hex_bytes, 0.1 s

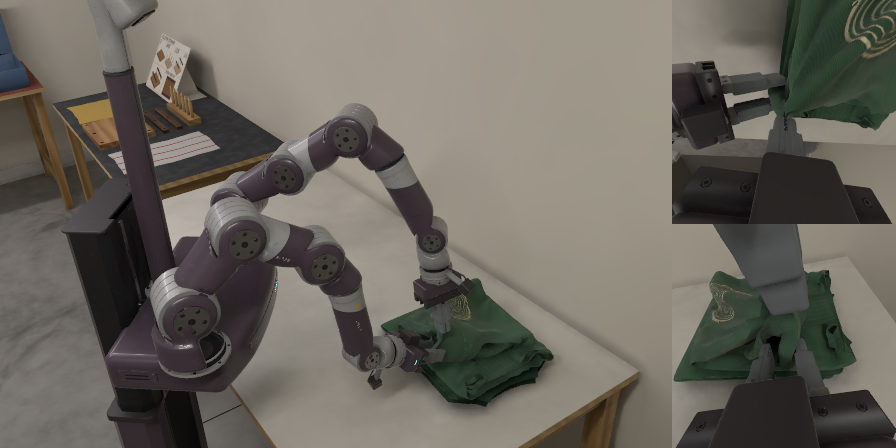R 159 1016 1165, 72 47 51, 57 0 -82, 28. L 177 940 1160, 10 99 -9, 89 -5 44, 2. Base. Camera 1137, -3 50 87, 100 6 0

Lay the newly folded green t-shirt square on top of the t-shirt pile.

7FE80D80A800800800C8C800800800800800800FFF800800800
